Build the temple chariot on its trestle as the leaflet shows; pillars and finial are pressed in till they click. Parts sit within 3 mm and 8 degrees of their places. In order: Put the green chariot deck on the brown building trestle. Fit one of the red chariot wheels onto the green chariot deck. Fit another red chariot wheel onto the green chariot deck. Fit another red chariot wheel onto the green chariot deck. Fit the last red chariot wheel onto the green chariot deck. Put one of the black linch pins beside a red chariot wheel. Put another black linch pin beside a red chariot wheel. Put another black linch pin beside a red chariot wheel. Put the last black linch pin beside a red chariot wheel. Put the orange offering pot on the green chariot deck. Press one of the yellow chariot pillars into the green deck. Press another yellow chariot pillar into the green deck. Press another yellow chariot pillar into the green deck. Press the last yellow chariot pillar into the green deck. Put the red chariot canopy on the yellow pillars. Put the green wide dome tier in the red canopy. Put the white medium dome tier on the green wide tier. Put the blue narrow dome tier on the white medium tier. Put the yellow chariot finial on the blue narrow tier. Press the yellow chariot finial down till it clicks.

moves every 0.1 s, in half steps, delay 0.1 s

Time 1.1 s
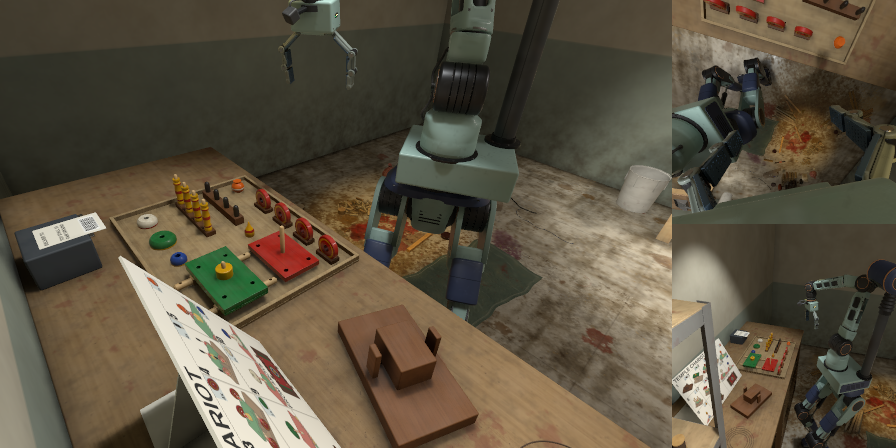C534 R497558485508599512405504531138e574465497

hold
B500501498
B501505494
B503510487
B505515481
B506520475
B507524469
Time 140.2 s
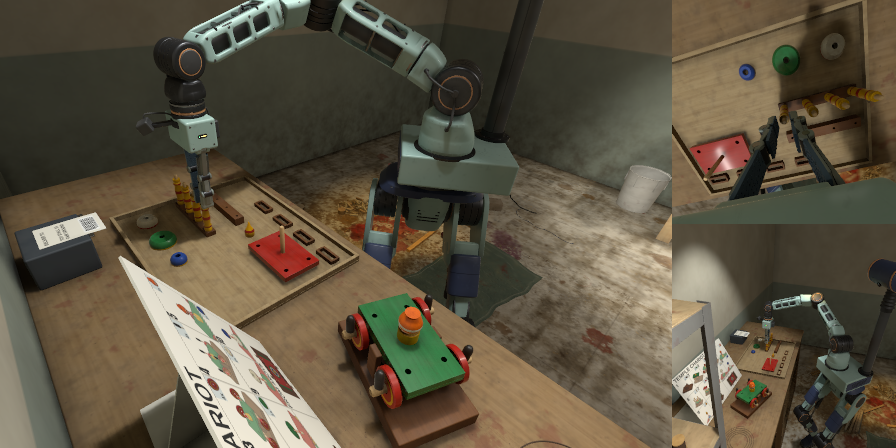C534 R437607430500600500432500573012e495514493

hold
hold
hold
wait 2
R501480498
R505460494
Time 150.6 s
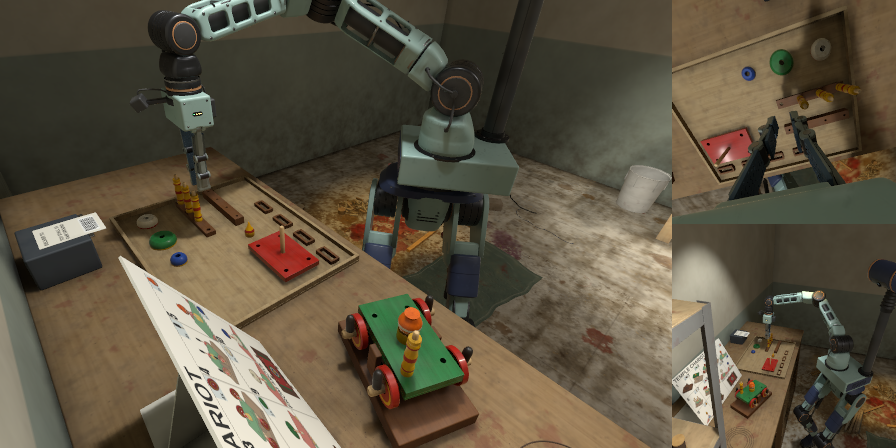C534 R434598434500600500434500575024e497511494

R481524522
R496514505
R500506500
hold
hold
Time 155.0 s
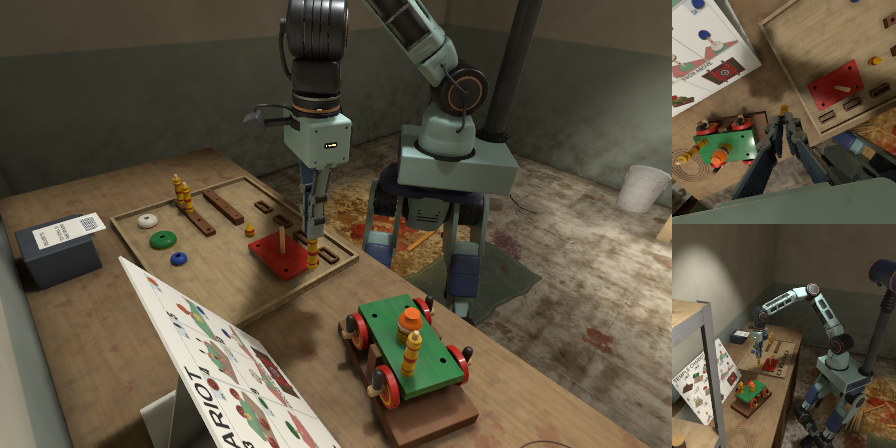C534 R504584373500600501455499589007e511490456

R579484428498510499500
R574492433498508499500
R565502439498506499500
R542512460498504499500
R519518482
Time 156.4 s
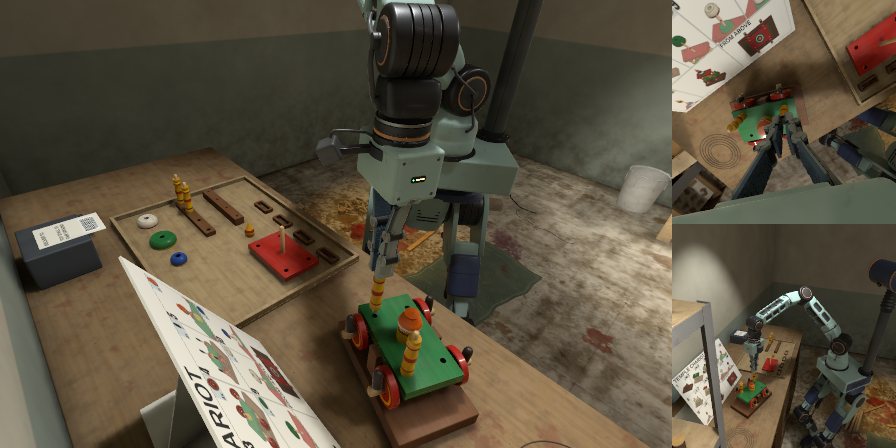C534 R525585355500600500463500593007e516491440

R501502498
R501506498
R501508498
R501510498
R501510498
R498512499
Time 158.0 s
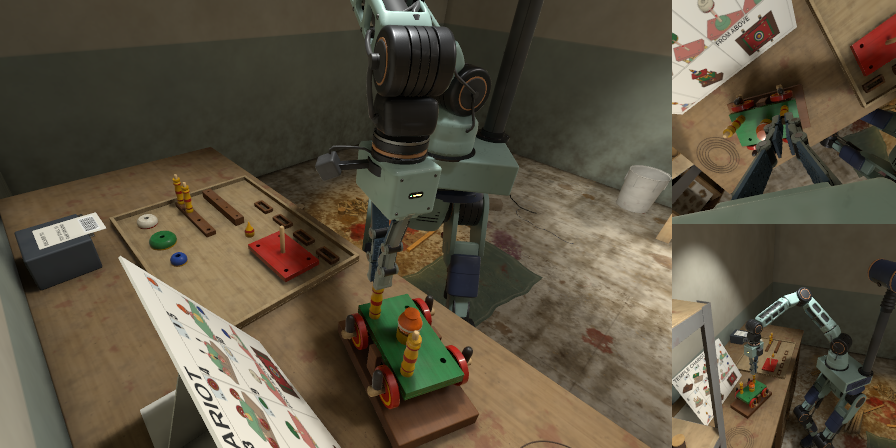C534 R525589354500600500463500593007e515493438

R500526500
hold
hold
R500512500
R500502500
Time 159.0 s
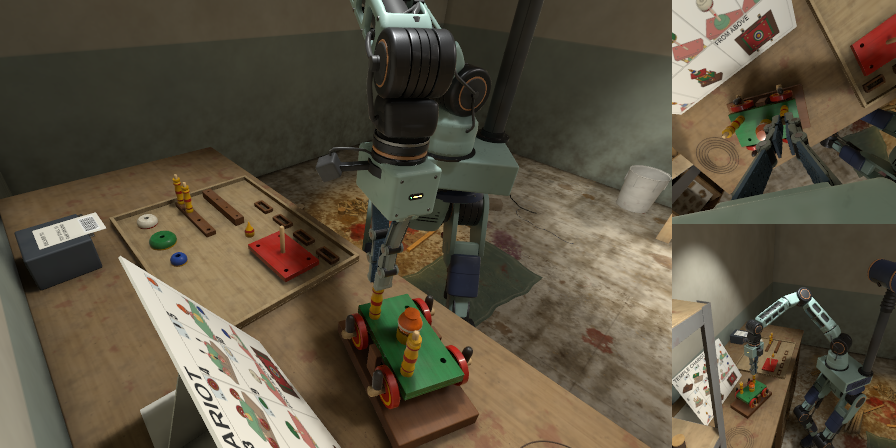C534 R525590354500600500463500593007e515493438

hold
hold
hold
hold
hold
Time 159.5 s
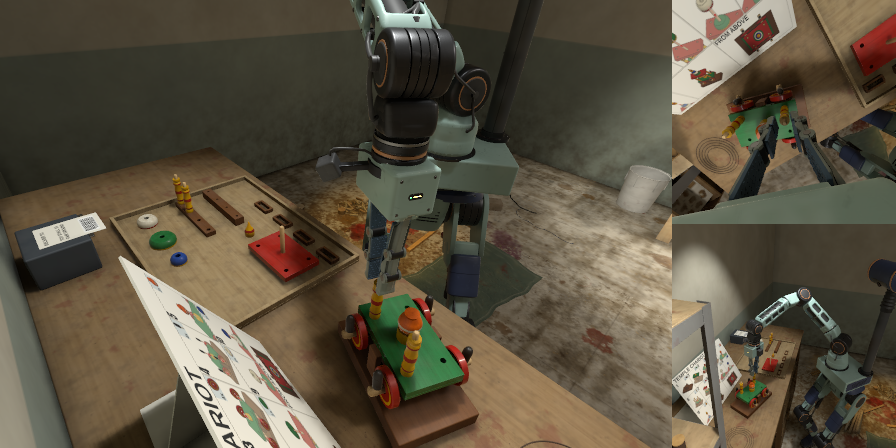C534 R525590354500600500463500593024e515493438

R500490500
R500470500
R482462516
R451470546
R427484568500496500500
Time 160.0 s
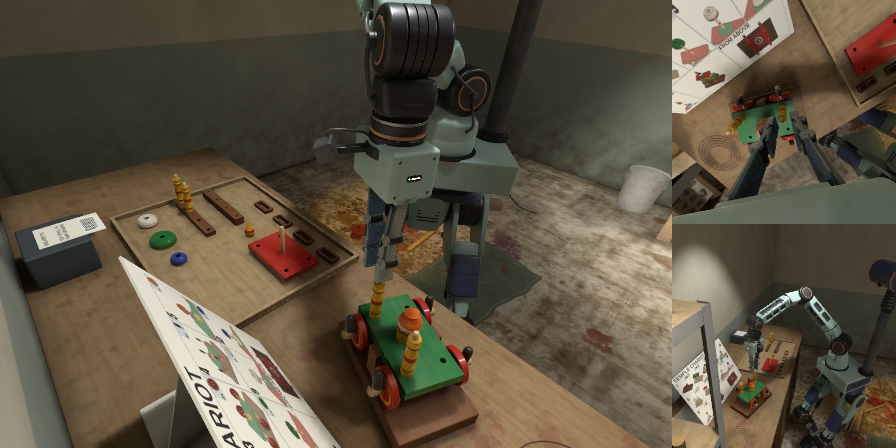C534 R521583358500600500463500593024e515490444

R420498576500490500500
R421510574502488501500
R420514576502490501500
R420514576502490501500
R419514577502492501500
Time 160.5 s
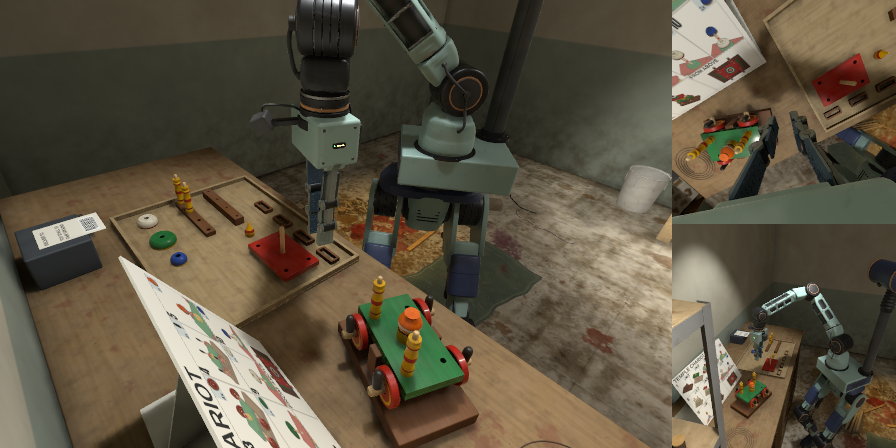C534 R501585376500600500455500589024e510489459

R420514576500492500500
R420514576500492500500
R418514579502492501500
R420514576502492501500e484524550
R421514574502492501500
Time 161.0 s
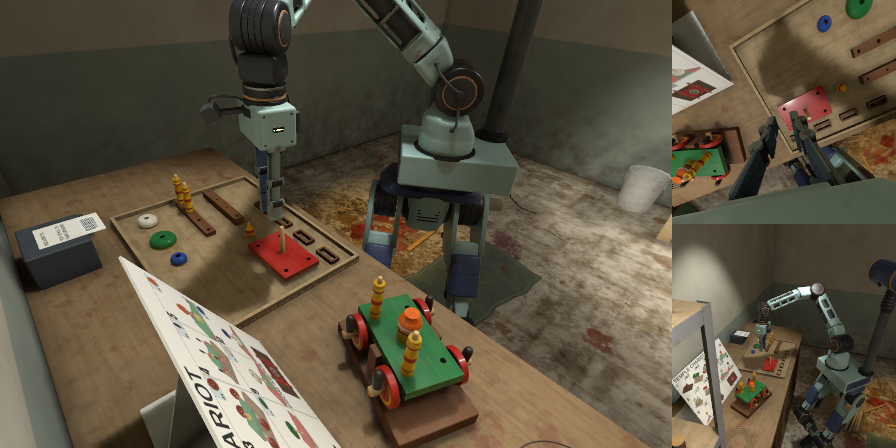C534 R476589398500600500447500585024e505494479

R420514576502492501500
R420514576502494501500
R419514577501494503500
R419514577499492502500
R421512578500492500500
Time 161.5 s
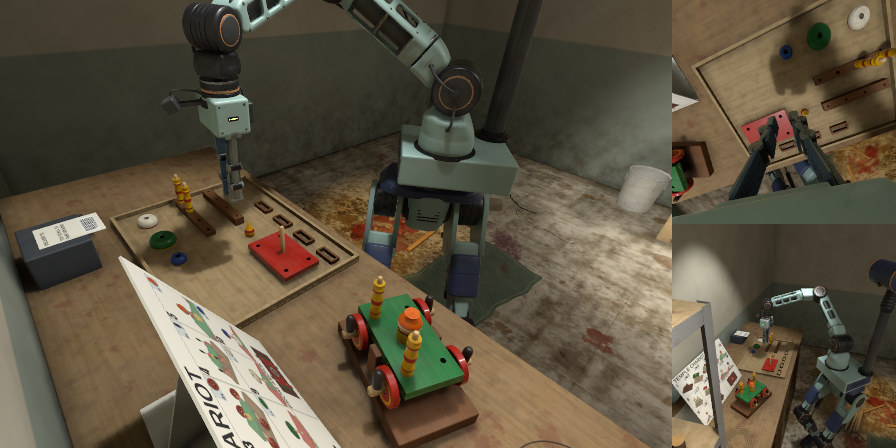C534 R456592416500600500442500581024e503500488

R421514576502492501500
R421514574501492503500
R420514576501492503500
R419514577502492501500
R426516572500492500500
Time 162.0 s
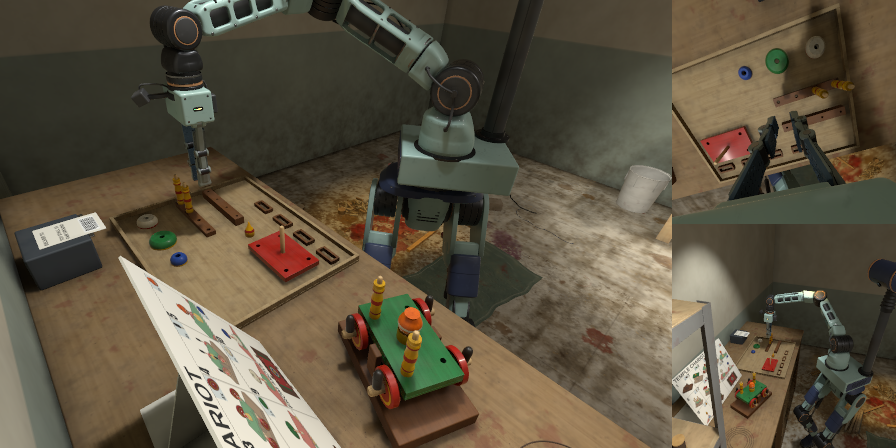C534 R431596438501600500435500576024e497511496

R431520565499494502500
R446524550501496503500
R471526524
R490520507
R497510501
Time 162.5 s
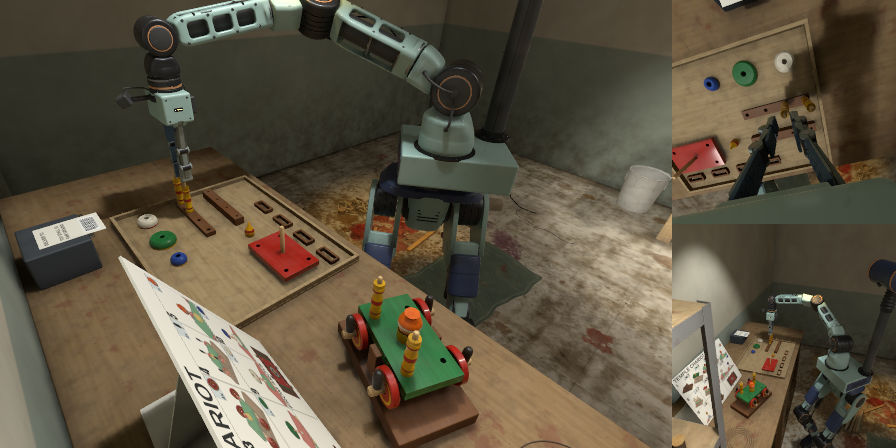C534 R420602448500600500432500574024e494519496

hold
hold
hold
hold
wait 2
R500512500
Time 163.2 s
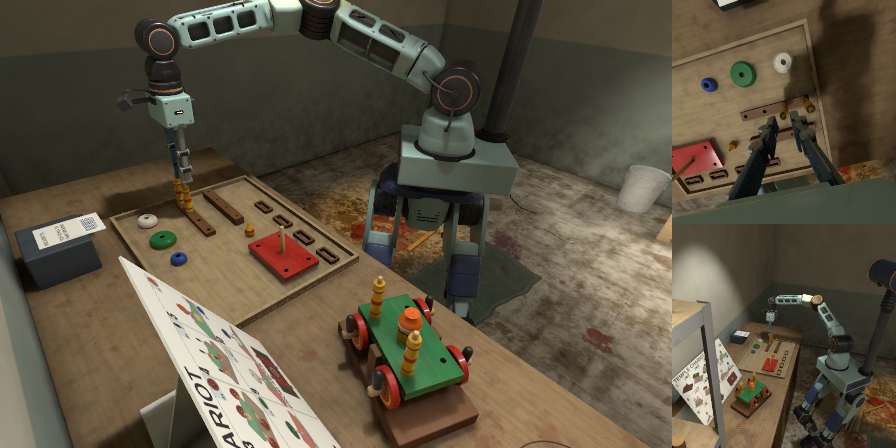C534 R420603448500600500432500574024e494519496

R499524502501498498500
R499524502
R500516500
hold
hold
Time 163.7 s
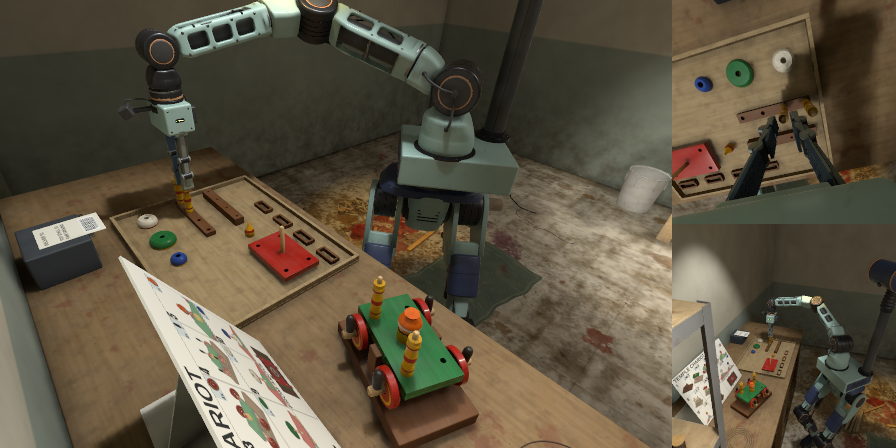C534 R420607449501600501432500573024e493522496

hold
R500500500499500502476
hold
hold
hold
hold
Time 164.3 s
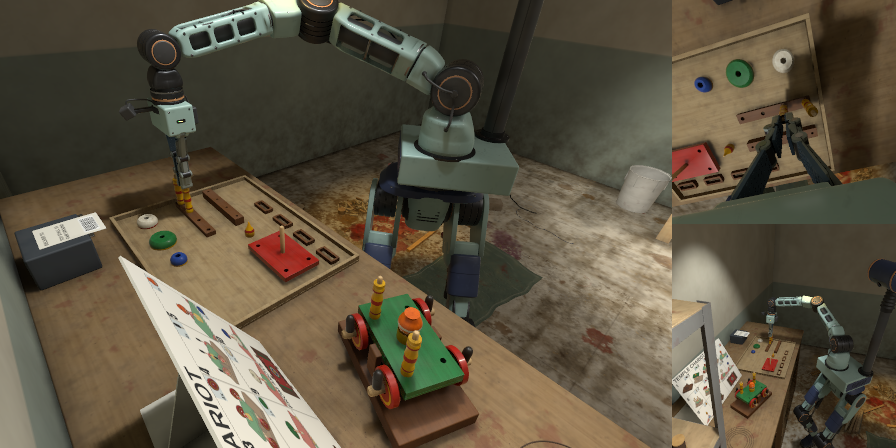C534 R420607449500600500432500573007e493521496

hold
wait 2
R500480500
R501456498
R503424497
R510406492
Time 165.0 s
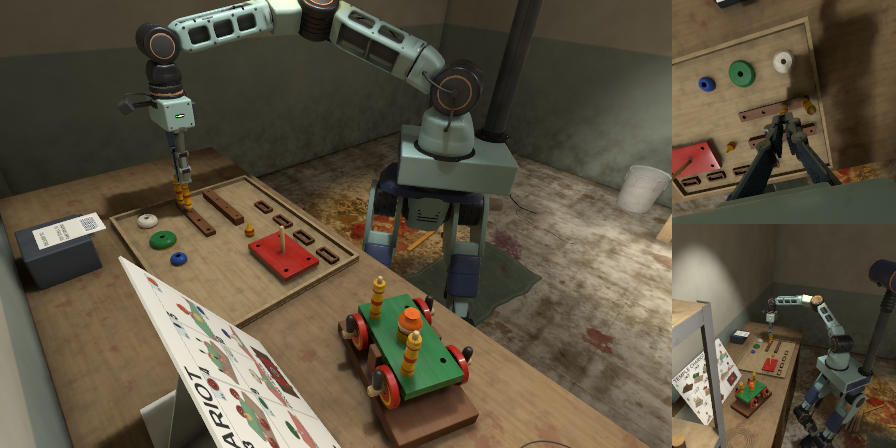C534 R420601448500600500432500573007e495518496

R528402477501500498500
R545414459
R561436442501504498500
R573456432498510499500
R579474426498510499500
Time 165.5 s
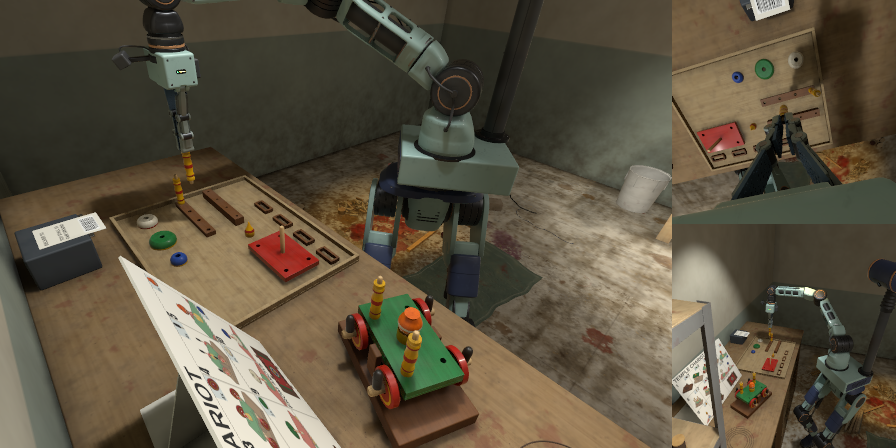C534 R431579439500600501434499575007e501504494

R580482424499508497500
R579486422499506497500
R581488423501508498500
R583488423500508500500
R580486424498506499500
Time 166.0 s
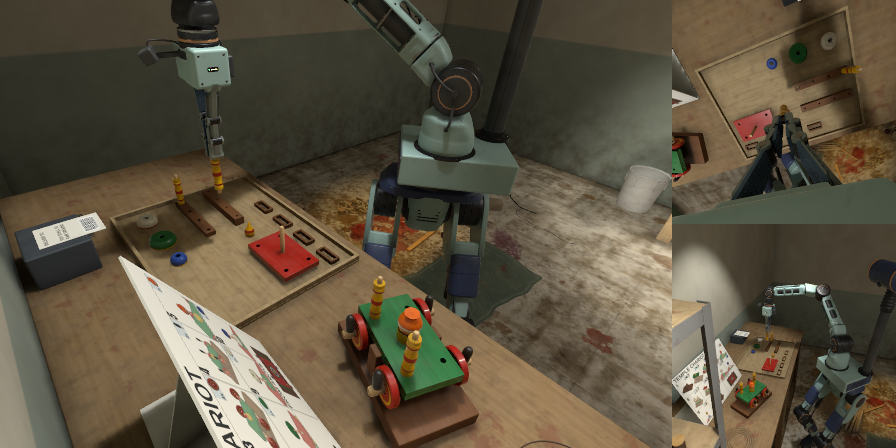C534 R453574419500600501440499580007e507494489

R582486425498506499500
R580486424498508499500
R583486423499508497500
R580488424499506497500
R580488424498506499500
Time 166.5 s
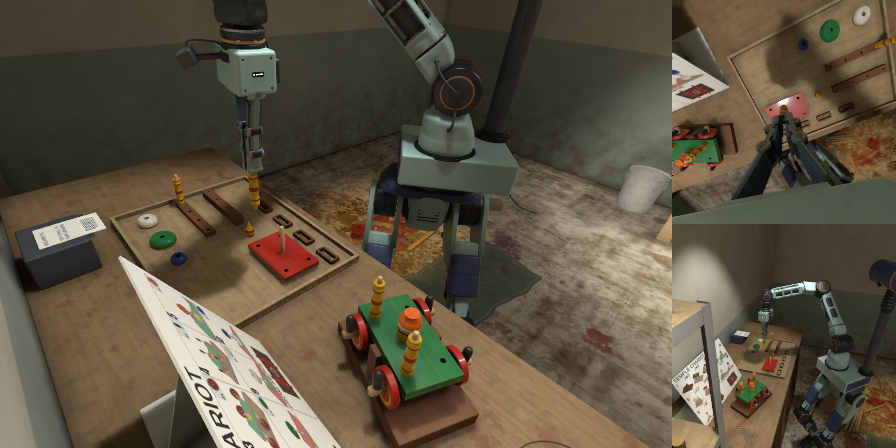C534 R476570400500600500446500584007e512487478

R583486423498506499500
R582486425500506500500
R582488425501508498500
R580486424498508499500
R579486426498506499500
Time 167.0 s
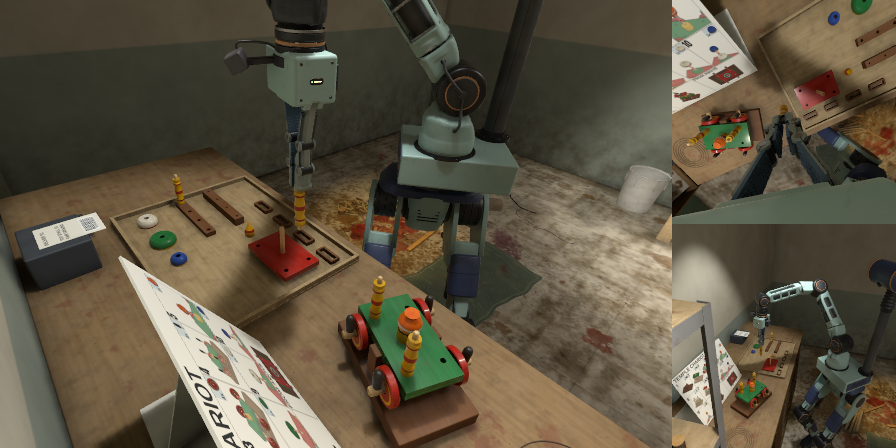C534 R496567382500600501451499587007e516483467

R579486426498506499500
R580486424498508499500
R582486425498508499500
R582486425498506499500
R580486424498506499500
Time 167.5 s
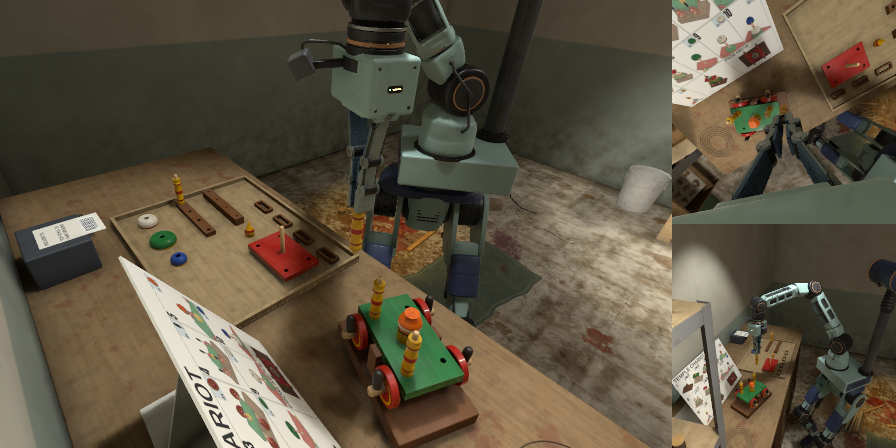C534 R521563360500600500457500590007e522483446

R580488424499508497500
R579498426500510500500
R579514426498510499500
R567542438498506499500
R551568451
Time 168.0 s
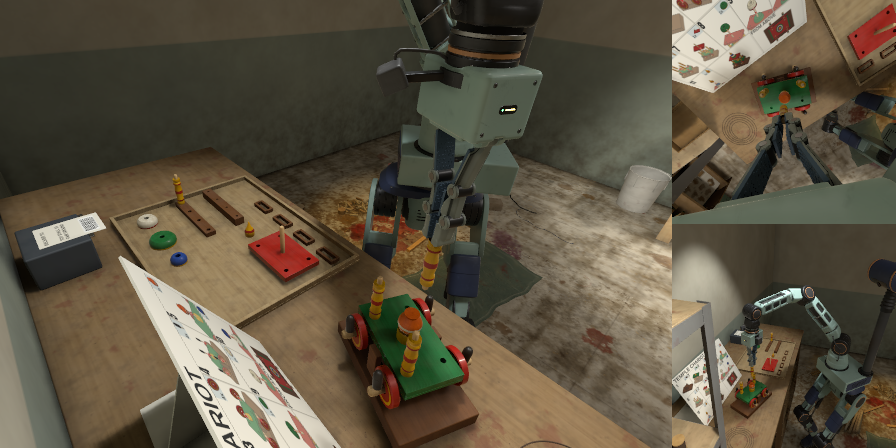C534 R543564341500600501465500593007e529489426

R527584470
R509586489
R501564498
R498540499
R497518501
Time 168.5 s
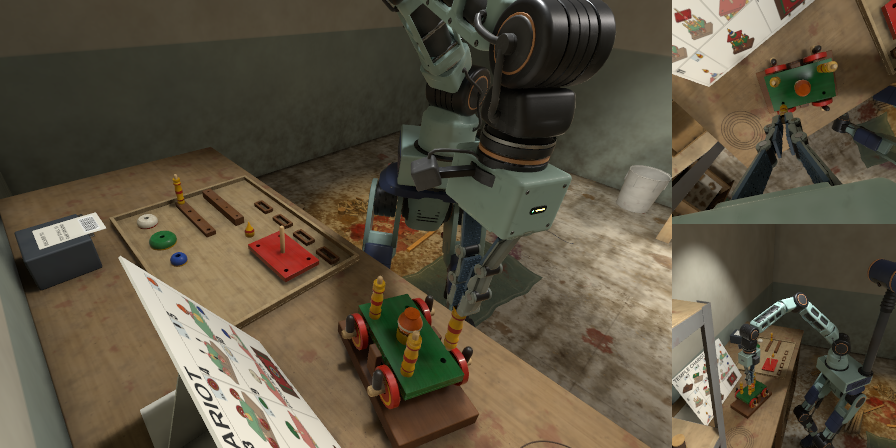C534 R549583335500600500465500594007e527496420

R499506502
hold
hold
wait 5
R498502499
R496506498
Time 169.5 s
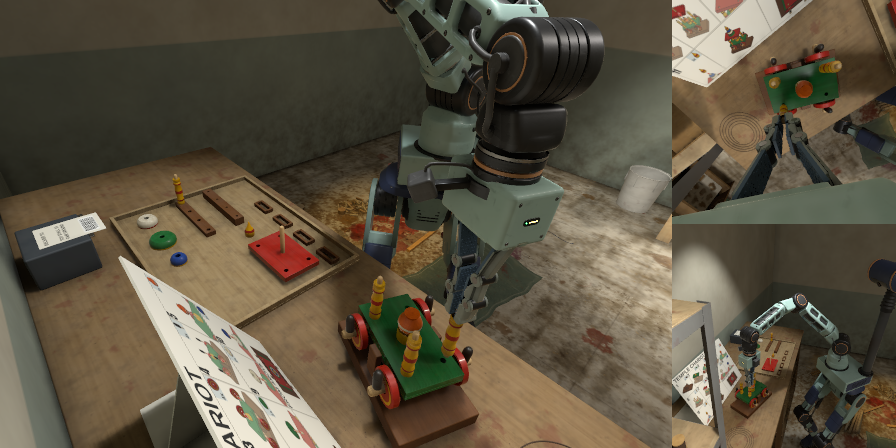C534 R549585336500600500465500594007e527496420

R496508498
R498510499
R500510500
R500512500
R500510500
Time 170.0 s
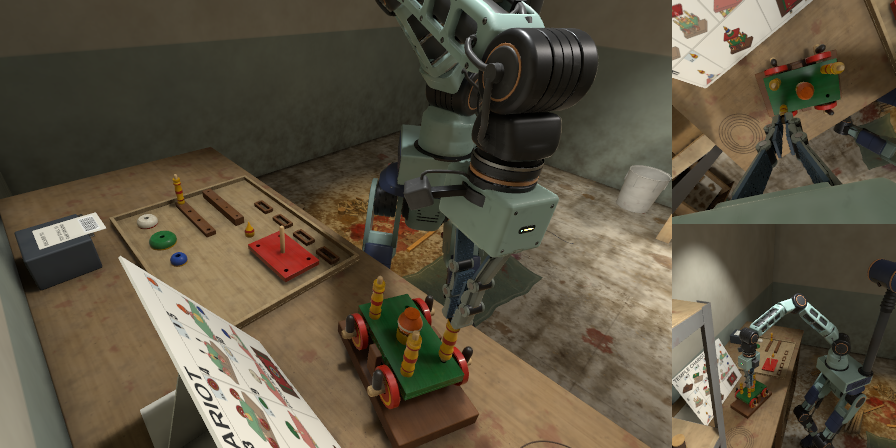C534 R548587335500600500464500593007e526497419

R500510500
R500508500
hold
hold
hold
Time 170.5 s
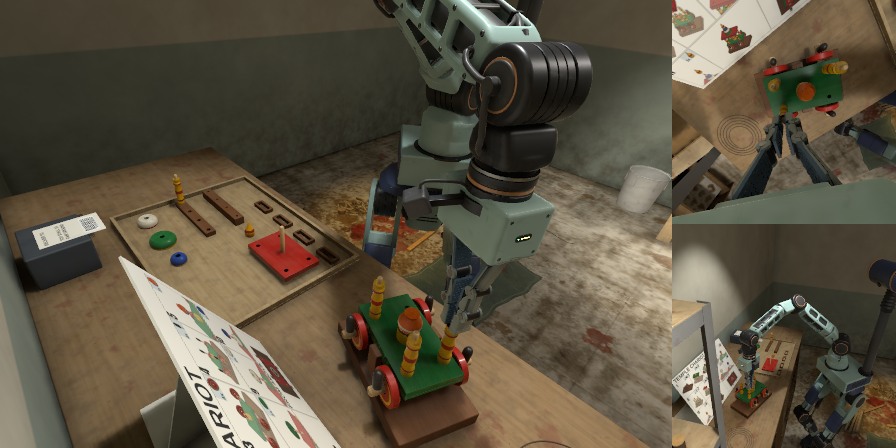C534 R548589335500600500465500593007e526497419

R501508498
R501514498
R500520500
R497526501
R497524501
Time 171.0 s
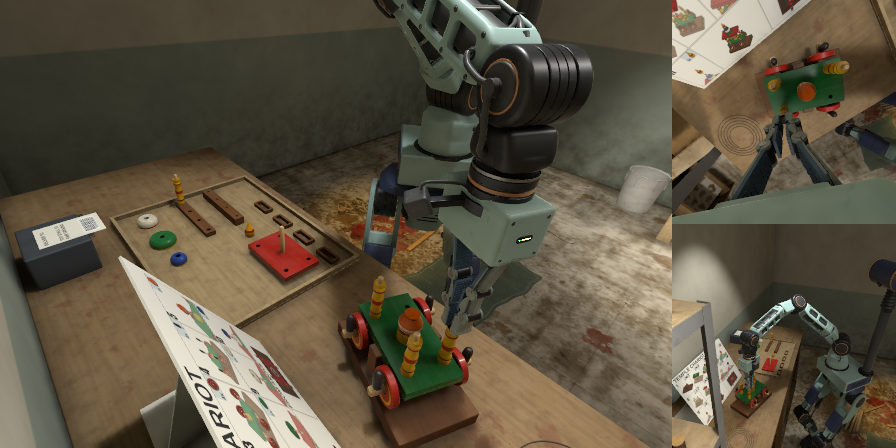C534 R548590335500600499465501593007e526498419

R497522501
R499512502
R499502502
R499500502
R499500502
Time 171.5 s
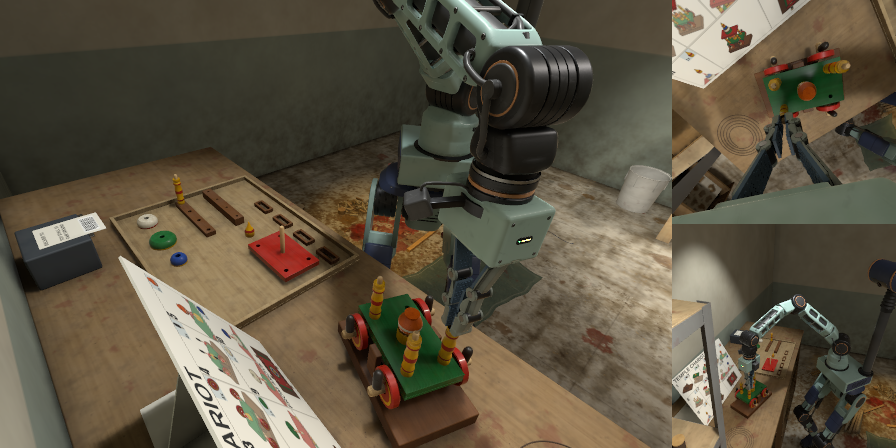C534 R548590335500600500465500593007e526498419

hold
hold
R499500502500500500517
hold
hold
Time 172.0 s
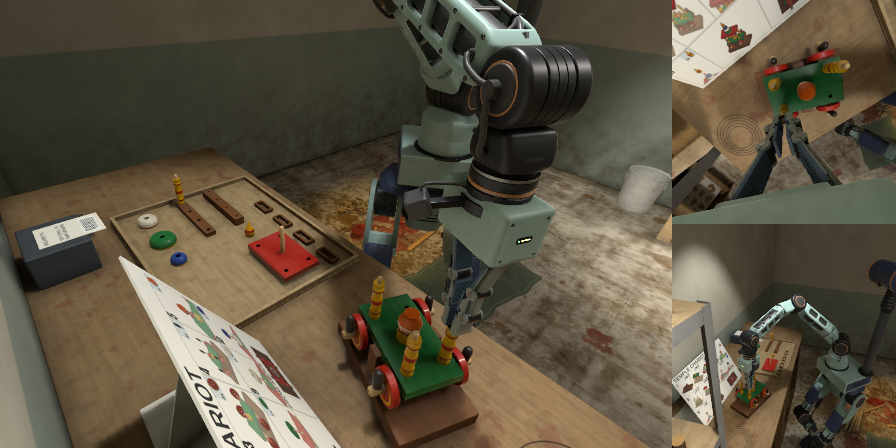C534 R548590335500600499464501593014e526497419

hold
R500498500
R500482500
R496464505
R470462528
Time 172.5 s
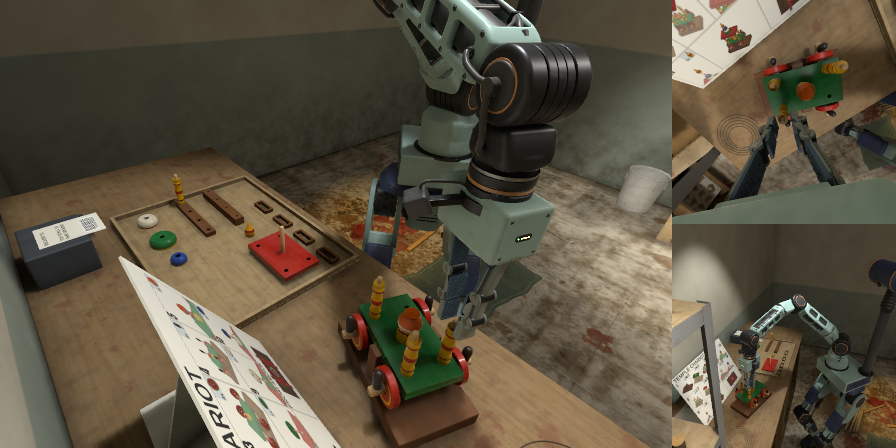C534 R548587336500600500464500593024e526496420

R442470555
R425486569500496500500
R421498574502490501500
R423506573502490501500
R421508574502492501500
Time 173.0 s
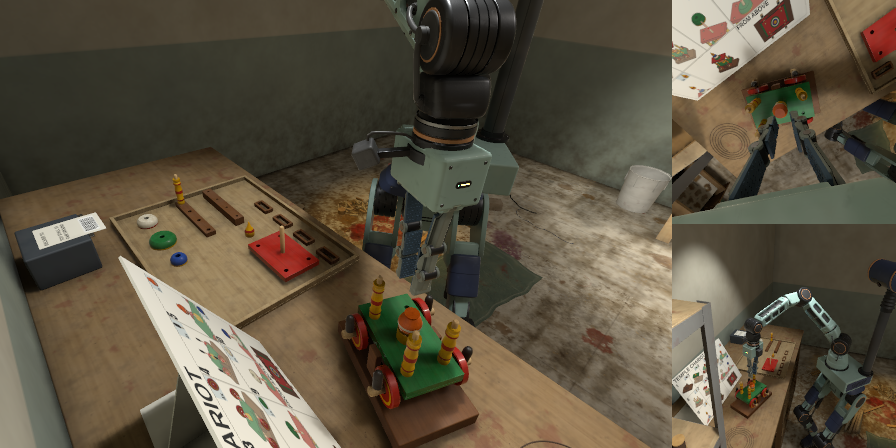C534 R531582351500600499460501592024e518489439

R421508574502494501500
R421508574502494501500
R421508574502494501500
R421508574500494500500
R421508574500494500500
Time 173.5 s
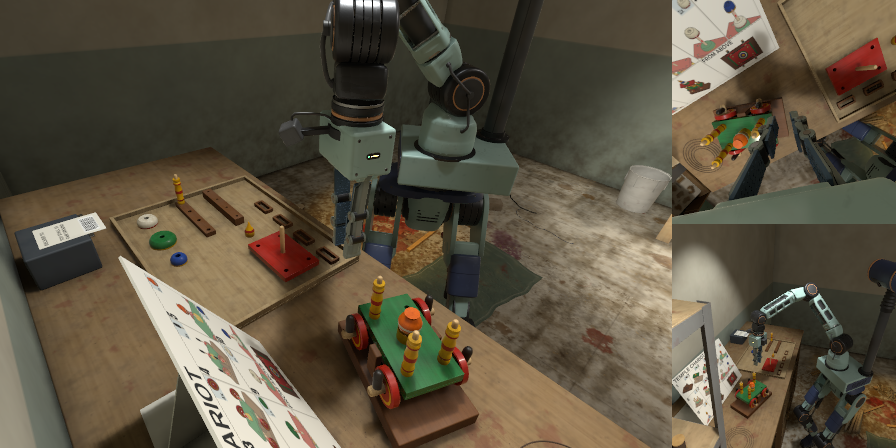C534 R509585371500600500455500589024e512488458

R422508575502492501500
R420510576502492501500
R421508574502494501500
R420508576502494501500
R422508575502494501500
